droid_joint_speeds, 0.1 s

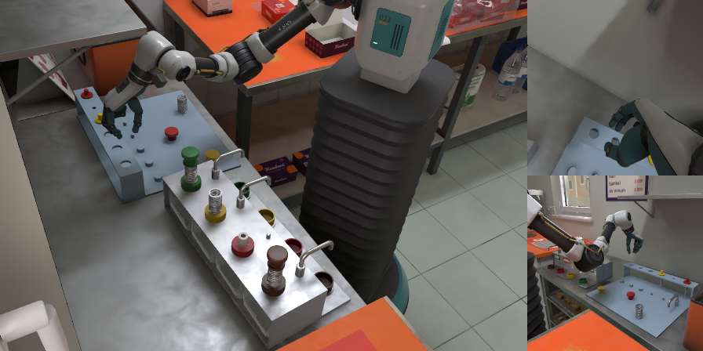R joints 27 36 92 19 -87 34, 525 -485 993, 0 8 -100, 82 -58 -5, 26, tips 15 26 124, 24 68 126, 6 68 125, -10 40 67, -22 39 60. Torso joints 395. Base. Camera 1294 336 1834, -66 -35 -67, -53 85 7

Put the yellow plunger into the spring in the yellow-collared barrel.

[-0.34, 0.51, -0.17, 0.29, 0.42, 0.23, 0.72, 0.000, 0.000, 0.000, 0.000, 0.000, 0.000, 0.000, 0.000, 0.000, 0.000, 0.000, 0.000, 0.000, 0.000, 0.000, 0.000, 0.000, 0.000, 0.00]
